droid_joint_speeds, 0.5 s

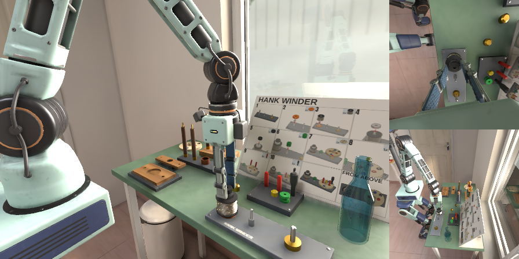R joints 33 18 -5 126 3 36 -137, 332 -231 876, 1 0 -100, 99 11 0, 39. Torso joints 311. Base. Camera -71 -485 1157, 73 62 -27, 63 -77 -8

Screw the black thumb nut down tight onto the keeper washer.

[0.07, 0.00, 0.07, 0.00, -0.04, 0.00, -0.33, 0.82, 0.000, 0.000, 0.000, 0.000]
